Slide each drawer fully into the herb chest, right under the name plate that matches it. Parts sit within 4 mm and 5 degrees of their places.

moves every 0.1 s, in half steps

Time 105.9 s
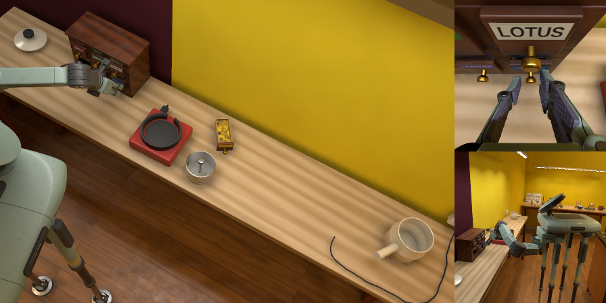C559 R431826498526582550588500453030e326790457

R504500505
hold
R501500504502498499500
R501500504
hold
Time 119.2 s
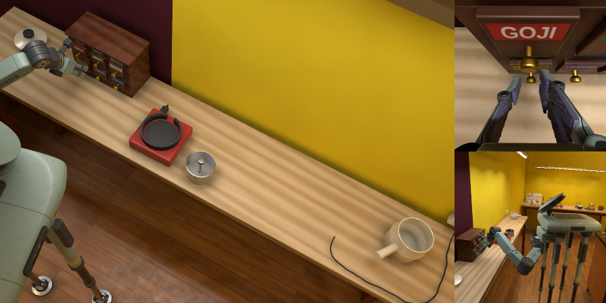C559 R396826517527582550588500453030e308815447

R502500506
hold
hold
R496500495502498499540
R490500483502498499540
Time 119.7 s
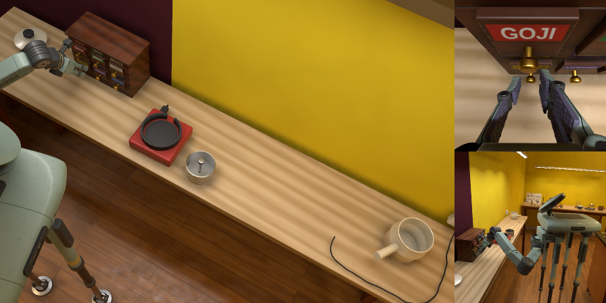C559 R396826516527582550588500453031e308815446

R476498453500500500540
R464492430500500500540
R457478420500500500540
R460462421500500500540
R468452439500500500540
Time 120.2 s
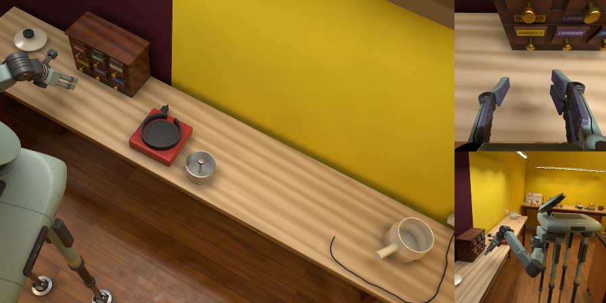C559 R386820498527582551588500453072e300816434

R480450462500500500540
R491464484497500500540
R499482496497500500535
R500492500
hold
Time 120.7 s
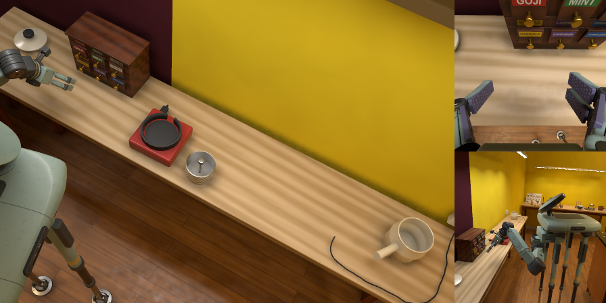C559 R385814495527582550588500453115e299812431

hold
hold
hold
hold
hold
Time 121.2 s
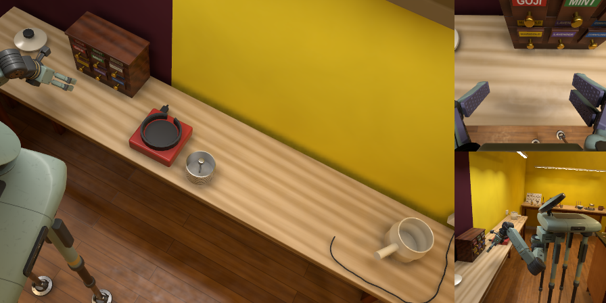C559 R385814495527582550588500453120e299812431

hold
hold
hold
hold
hold
